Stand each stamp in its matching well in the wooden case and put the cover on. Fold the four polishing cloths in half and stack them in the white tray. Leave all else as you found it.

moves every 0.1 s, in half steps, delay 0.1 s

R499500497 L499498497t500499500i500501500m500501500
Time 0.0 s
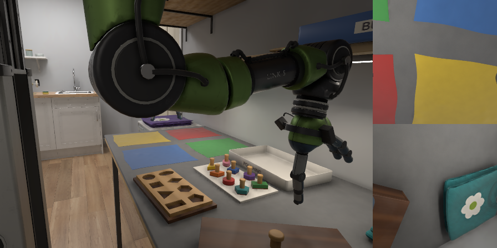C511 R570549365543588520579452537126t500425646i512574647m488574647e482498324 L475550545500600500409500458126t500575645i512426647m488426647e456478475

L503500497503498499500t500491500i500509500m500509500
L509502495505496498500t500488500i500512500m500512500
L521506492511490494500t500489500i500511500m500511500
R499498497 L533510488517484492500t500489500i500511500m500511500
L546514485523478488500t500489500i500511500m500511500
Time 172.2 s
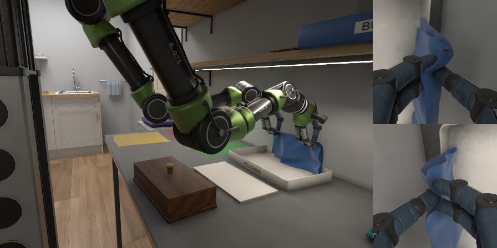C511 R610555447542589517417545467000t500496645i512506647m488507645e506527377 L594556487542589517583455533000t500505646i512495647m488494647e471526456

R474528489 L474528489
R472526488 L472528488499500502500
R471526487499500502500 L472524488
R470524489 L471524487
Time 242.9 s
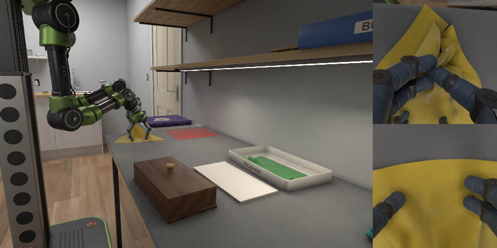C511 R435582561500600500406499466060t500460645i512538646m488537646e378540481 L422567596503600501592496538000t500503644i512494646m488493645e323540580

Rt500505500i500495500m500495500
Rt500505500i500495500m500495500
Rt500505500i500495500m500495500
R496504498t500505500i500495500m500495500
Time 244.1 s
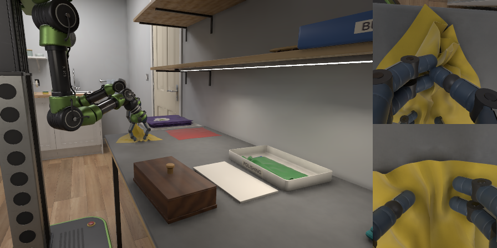C511 R435582561500600500406500466035t500471646i512525647m488521647e378540481 L422567596503600501592496538000t500503644i512494646m488493645e323540580

Rt500505500i500495500m500495500
Rt500506500i500495500m500495500
R496502498i500495500m500495500
Rt500501500i500494500m500495500
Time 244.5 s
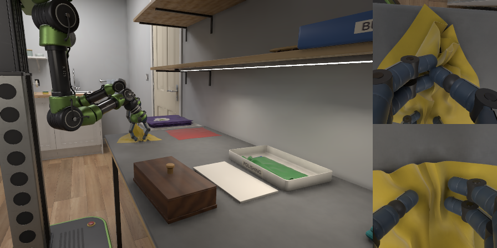C511 R436582561500600500406500466027t500474646i512521647m488516647e378540481 L422567596503600501592496538000t500503644i512494646m488493645e323540580

R496504498i500494500m500495500
Ri500494500m500495500
Ri500494500m500495500
Ri500494500m500495500
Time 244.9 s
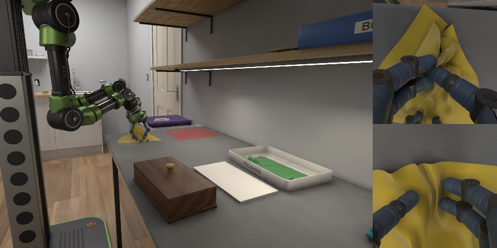C511 R435582561500600500406500466021t500475646i512515647m488510647e378540481 L422567596504600501592496538000t500503644i512494646m488493645e323540580

Ri500494500m500495500
R499502497i500494500m500494500
Ri500494500m500494500
Ri500494500m500494500
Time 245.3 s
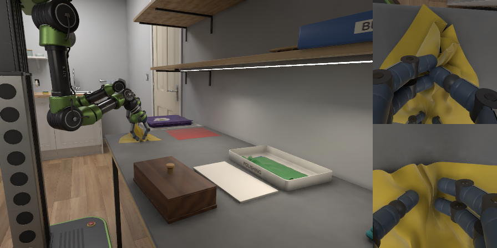C511 R435582561499600500406499466016t500475646i512510647m488504647e378540481 L422567596504600501592496538000t500503644i512494646m488493645e323540580

R498504499i500493500
Ri500493499
Ri500493499 L499500497
R500502500t500506498i500495498m500496498
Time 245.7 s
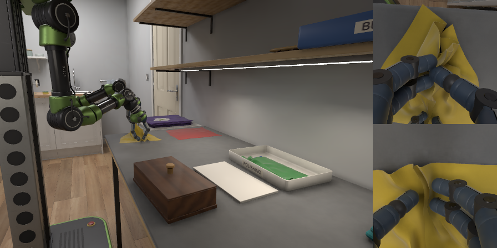C511 R435582561499600500406499466010t500475646i512503647m488500647e378540481 L422567596504600501592496538000t500503644i512494646m488493645e323540580

Rt500516495i500490495m500489494
R498502499t500524490i500486491m500483490
R498502499t500522490i500485491m500484490
Rt500518492i500488493m500486492
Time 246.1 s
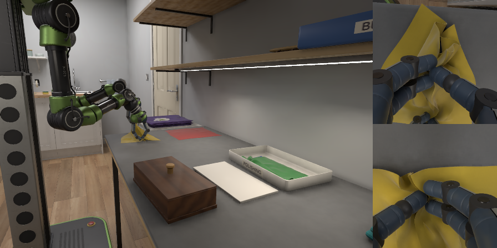C511 R435582561499600500406499466000t500483643i512497643m488496644e378540481 L422567596503600501592496538000t500503644i512494646m488493645e323540580

hold
R498502499
hold
R498504499
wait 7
R499498497 L498498499
R500494496 L501496498
R501488494501498498500 L503492497
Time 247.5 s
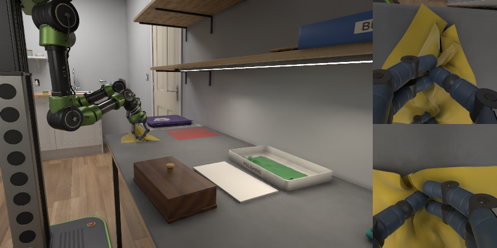C511 R435582561499600500406499466000t500483643i512496643m488496644e378540481 L422567596503600501592496538000t500503644i512494646m488493645e323540580

R501482492 L505488493499500502500
R500474489 L506486492
R501472487501498498500 L506484492
R503470488 L505482493
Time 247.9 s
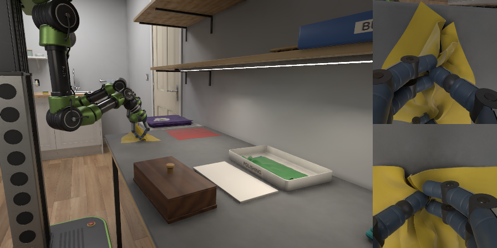C511 R436579560500600500406500465000t500484643i512496643m488496645e377540480 L423565595503600501592497538000t500503644i512494646m488493645e325540580

R503470488501496498500 L504482495
R503470488 L504482495501498498500
R503470488 L502482496502498496500
R503470488501498498500 L502480496502500494500
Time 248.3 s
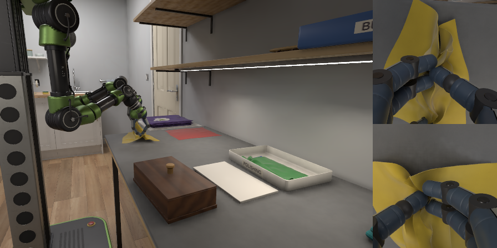C511 R436574558501600501407501464000t500484643i512496643m488496645e377540479 L424563594503600501592497539000t500503644i512494646m488493645e327540580

R501470487 L500480496502500494500
R501470487501498498500 L499480497502500494500
R501470487499498497500 L499480497
R502468490499496497500 L499482497502500496500
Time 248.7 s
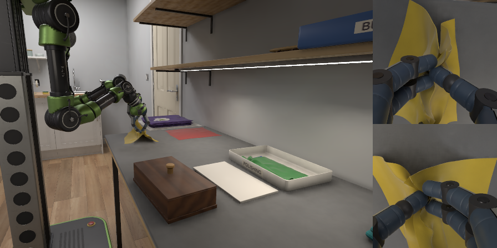C511 R437570556502600501407502463000t500484643i512496643m488496645e377540479 L425560594506600502592493539000t500503644i512494646m488493645e326540580

R502470490 L501482498502500496500
R502468490502498496500 L501482498502500496500
R501468492 L499480497502500496500
R501468494502500494500 L499480497502500494500
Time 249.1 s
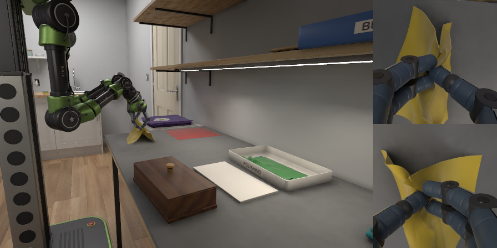C511 R437565555504600501408504461000t500484643i512496643m488496645e376540479 L425557594508600503592491539000t500503644i512494646m488493645e327540581

R501468494502500494500 L499480497
R500468496503500493500 L499480497502500496500
R500468496503500493500 L499480497502500496500
R502468496503500493500 L499480497502500496500
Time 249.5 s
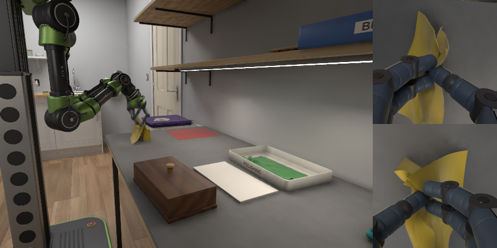C511 R438560554507600503408507461000t500484643i512496643m488496645e376540478 L425554594510599504591489539000t500503644i512494646m488493645e327540581

R502468496503500493500 L499482497502500496500
R500468496503500493500 L499480497502500496500
R499468497503500493500 L499480497502500496500
R499468497503500493500 L501480498502500494500
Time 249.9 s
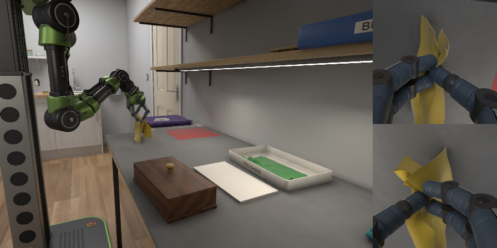C511 R438554553511599505408512462000t500484643i512496643m488496645e376540478 L425551593512599505591487539000t500503644i512494646m488493645e327540581

R499468497503500493500 L501482498
R501472498 L501484498502500496500
R499476497502500496500 L499486497
R501482498502500496500 L499488497501500498500
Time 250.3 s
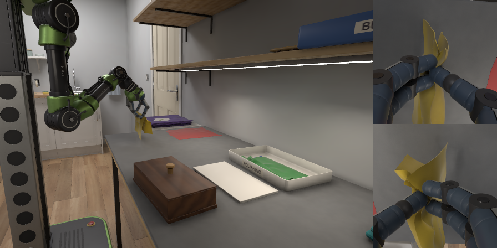C511 R439550553514599506409516462000t500484643i512496643m488496645e377540479 L425548593515599506591484539000t500503644i512494646m488493645e328540581

R499486497
L498494499501500498500
hold
hold
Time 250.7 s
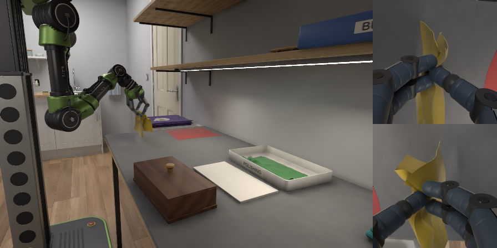C511 R439548553516599507409517462000t500484643i512496643m488496645e377540479 L426547593515599506591483539000t500503644i512494646m488493645e328540581

hold
hold
hold
hold
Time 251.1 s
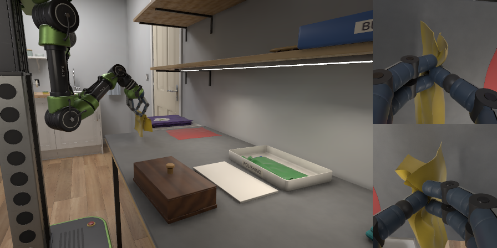C511 R439548553516599507409517462000t500484643i512496643m488496645e377540479 L425547593516599506591483539000t500503644i512494646m488493645e328540581

hold
hold
hold
hold
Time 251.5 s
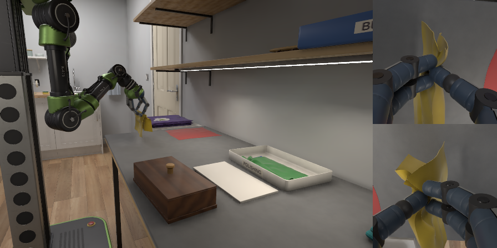C511 R439548553516599507409517462000t500484643i512496643m488496645e377540479 L425547593516599506591483539000t500503644i512494646m488493645e328540581

hold
hold
hold
hold
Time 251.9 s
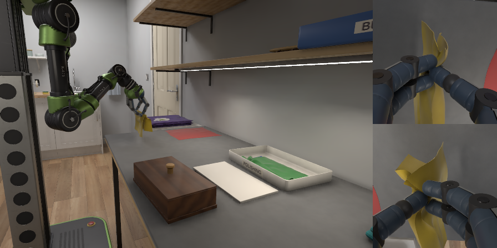C511 R439548553516599507409517462000t500484643i512496643m488496645e377540479 L425547593516599506591483539000t500503644i512494646m488493645e328540581

R503496499501500498500 L503496499501500498500
R506492501502500494500 L506492501502500496500
R514488502503500493500 L513488501503502493500
R520482504505500489500 L518484503507502490500
R524480506505500487500 L524480506507502488500
R527476507506500485500 L527476507506500485500
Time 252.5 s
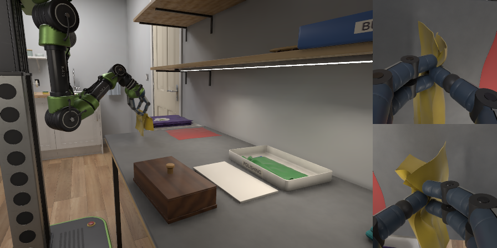C511 R441546553520598508410522462000t500484643i512496643m488496645e377540479 L428545594520598508590479538000t500503644i512494646m488493645e329540581

R529476508507500483500 L530476506507500483500
R534478508507500483500 L532478507507500483500
R534480508507500483500 L534480508507500483500
R535482510506500485500 L535480510506500485500
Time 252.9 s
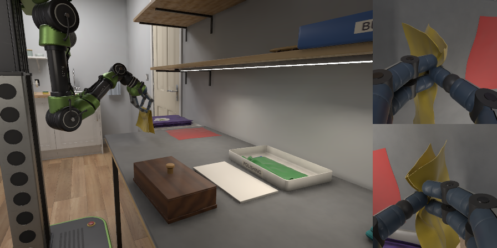C511 R447542555528595512412531463000t500484643i512496643m488496645e377540480 L433541595528595512588470537000t500503644i512494646m488493645e330540581

R537484511506500485500 L537484511506500485500
R538488512506500485500 L537486511506500485500
R538490512506500485500 L538490512506500485500
R538492512506500485500 L538490512506500485500
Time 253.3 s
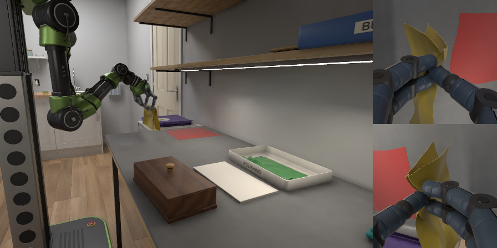C511 R453540557536592515415539464000t500484643i512496643m488496645e378540481 L440539597535592515585462535000t500503644i512494646m488492645e333540581

R538492514505500487500 L538490512505500487500
R538494514505500487500 L538492514505500487500
R534494512505500489500 L534492512505500489500
R528496510505500489500 L528494510505500489500
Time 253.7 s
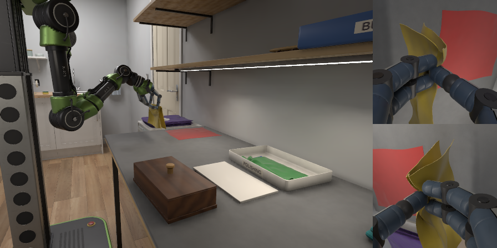C511 R460539559542589518418546466000t500484643i512496643m488496645e379540482 L447537599542589518582454534000t500503644i512494646m488492645e335540581

R521496507 L521496507
R516496504502500494500 L514496504502500494500
hold
hold
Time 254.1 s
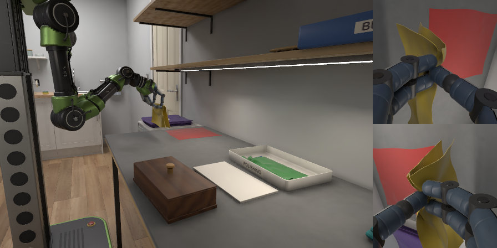C511 R464538561546587519420550466000t500484643i512496643m488496645e380540483 L450537601546587519580451533000t500503644i512494646m488492645e336540581

hold
hold
hold
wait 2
B501497500
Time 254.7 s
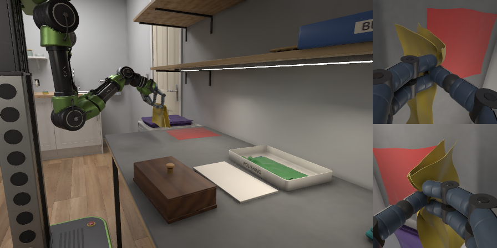C511 R464538561546587519420550467000t500484643i512496643m488496645e380540483 L451537601546587519580450533000t500503644i512494646m488492645e336540581

B502491500
B503484500
B504477500
B505469501
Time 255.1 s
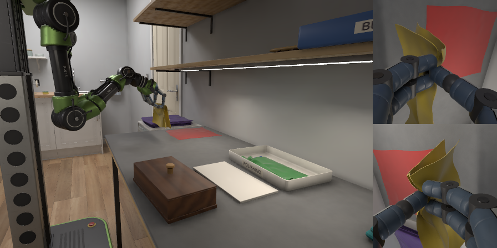C511 R466538559546587519420550466000t500484643i512496643m488496645e382540481 L452537599546587519580450533000t500503644i512494646m488492645e338540578

R500500496 B506462501
B507457501
B508451500
B510446500
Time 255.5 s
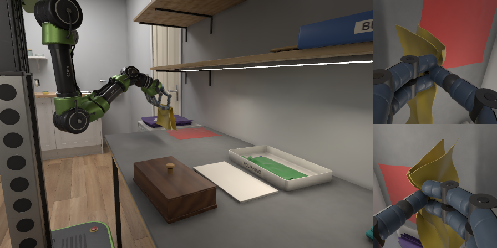C511 R476538545546587520420550466000t500484643i512496643m488496645e393540464 L462537584546587519580450533000t500503644i512494646m488492645e350540562

B511441501
B511436501
B511432501
B512429501
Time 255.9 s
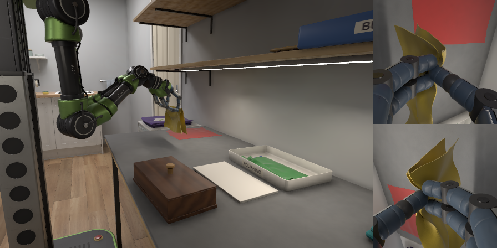C511 R490538525546587519420550466000t500484643i512496643m488496645e408540443 L477537564546587519580450534000t500503644i512494646m488492645e365540541

B513427501
B513425501
B513425501
B514424501
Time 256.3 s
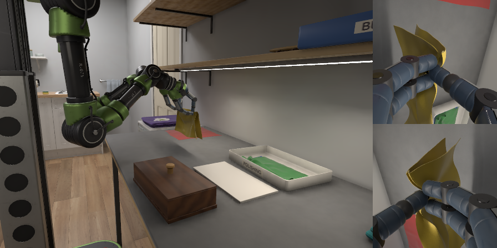C511 R506538503546587520420550466000t500484643i512496643m488496645e422540425 L492537542546587520580450534000t500503644i512494646m488492645e378540522

B514424501
B513425501
B512427501
B512430501
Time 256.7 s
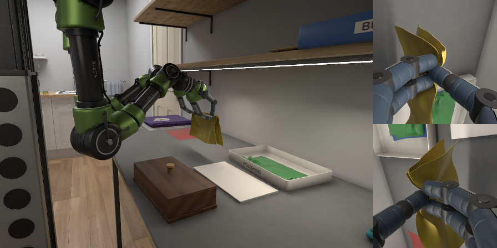C511 R527538474546587520420550466000t500484643i512496643m488496645e445540393 L513537514546587520580450534000t500503644i512494646m488492645e400540490

B512433501
B511437501
B510441500
B509446500
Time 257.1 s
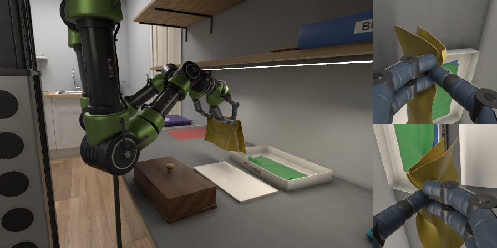C511 R542538452546587520421550466000t500484643i512496643m488496645e460540371 L528537492545587520580450534000t500503644i512494646m488492645e416540469

B509451501
B508457501
B506463500
B505470500
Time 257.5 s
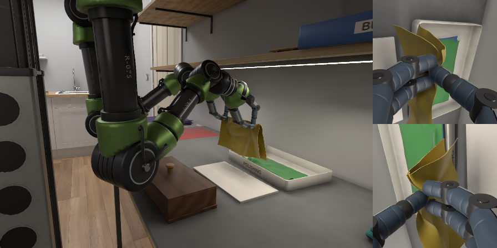C511 R554538436546587520421550466000t500484643i512496643m488496645e471540356 L540537476545587520580450534000t500503644i512494646m488492645e427540454

B504477501
B503484501
B501491500
hold
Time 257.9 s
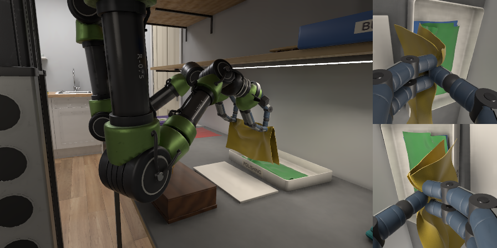C511 R559538430546587520421550465000t500484643i512496643m488496645e475540351 L545537469545587520580450534000t500503644i512494646m488492645e430540448

hold
hold
hold
hold
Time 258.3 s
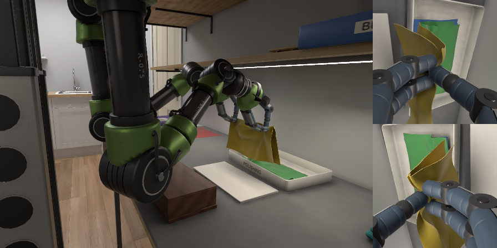C511 R559538430546587520421550465000t500484643i512496643m488496645e476540351 L545537469546587520580450534000t500503644i512494646m488492645e431540448

hold
hold
hold
hold
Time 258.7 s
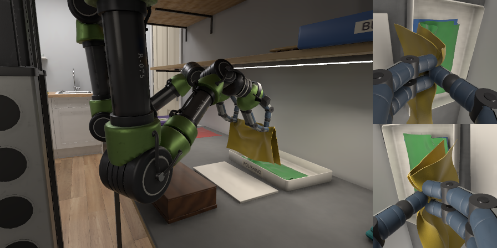C511 R559538429546587520421550465000t500484643i512496643m488496645e476540350 L545537469546587520580450534000t500503644i512494646m488492645e431540448

R504500502 L504500502
R514500504 L514500504
R529502508501502498500 L528500510501500498500
R540502513 L540500513502502496500
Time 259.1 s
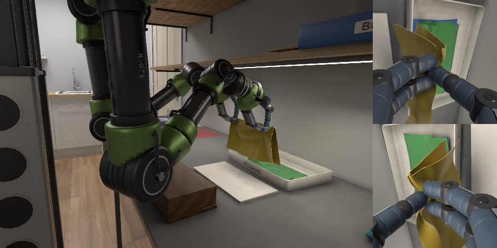C511 R560538430546586520421550465000t500484643i512496643m488496645e477540352 L546537469546587520580450534000t500503644i512494646m488492645e433540448

R549504517502502496500 L551502517
R555502519 L557502520502502496500
R558504518502502496500 L559504521502502496500
R559504519502502496500 L559504521
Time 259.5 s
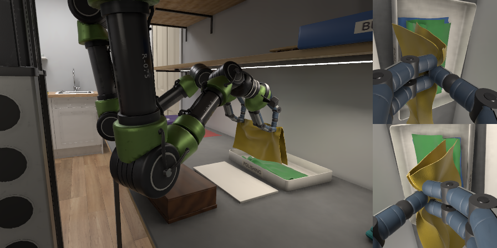C511 R569539433547586520421551467000t500484643i512496643m488496645e481540357 L555537472547586520579449533000t500503644i512494646m488492645e440539449

R559508521 L559506521502502496500
R559510521 L559508521
R558510522 L560510523
R558512522 L560510523
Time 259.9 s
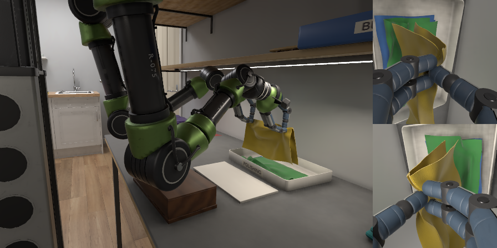C511 R579541436548585520421552467000t500484643i512496643m488496645e486539362 L565539476548585520579447532000t500503644i512494646m488492645e448538450

R558512522 L558512522500500500500
R558512522500500500500 L557514524
R556514522 L557514524
R555514523499500502500 L557514524499500502500
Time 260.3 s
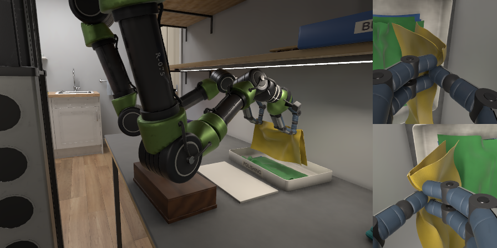C511 R589543440548585520421552467000t500484643i512496643m488496645e492537367 L575541480548585520579448532000t500503644i512494646m488492645e456535452

R555514523 L556514522
R556514522 L556514522
R556514522 L557514524
R556514522499500502500 L555514523499500502500
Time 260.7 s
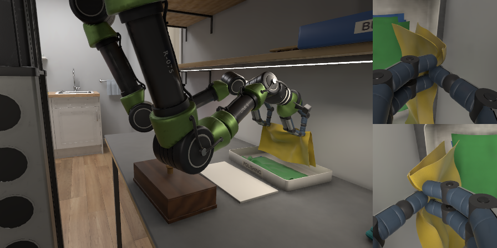C511 R598546444547586519421551467000t500484643i512496643m488496645e499534372 L585544484547586520579449533000t500503644i512494646m488492645e464532454

R550514521 L550514521
R542512518 L542512518
R529508513 L531508513
R520504509 L520504509
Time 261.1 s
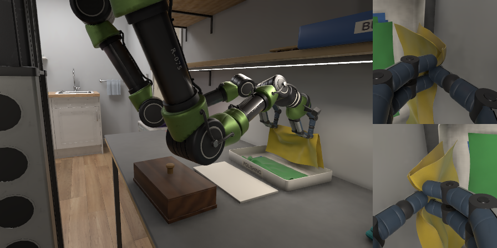C511 R607548448546587519420550467000t500484643i512496643m488496645e504531376 L593546488546587519580450533000t500503644i512494646m488492645e471528456

L509502504
hold
hold
hold
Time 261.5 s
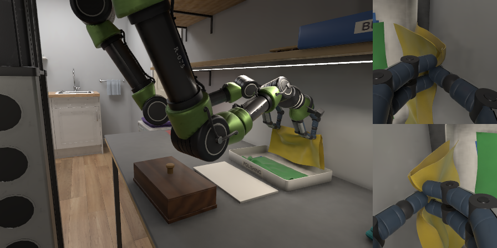C511 R608549448546586519420550467000t500484643i512496643m488496645e505530376 L595547488546586519580450533000t500503644i512494646m488492645e472527456

hold
hold
hold
R496502498 L496502498
R494506498499500502500 L493506497499500502500
